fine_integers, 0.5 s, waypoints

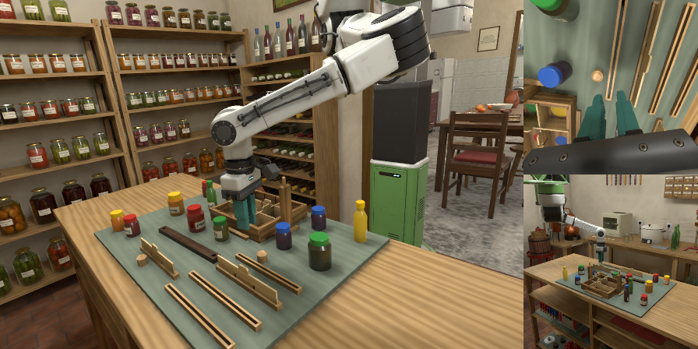R 762 9 131, 0 0 -100, 95 32 0, 20. Base. Camera 1138 503 430, -63 -72 -29, -73 68 -9
76161,916,13113,-18353,-25462,57,2008,0,0,0

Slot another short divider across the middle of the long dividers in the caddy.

82183,5425,10080,-22311,-22104,31,2008,7,5,0
